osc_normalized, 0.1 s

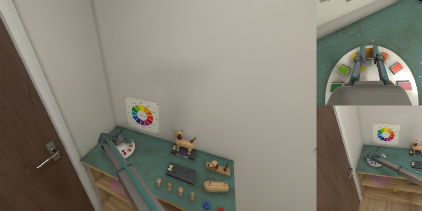R 728 768 45, 71 -41 -57, -50 -86 0, 19. Base. Camera 38 205 894, 79 34 -51, 39 -92 0

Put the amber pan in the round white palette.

[0.001, 0.000, -0.014, 0.000, 0.000, 0.000, 0.68, 0.000, 0.000, 0.000]
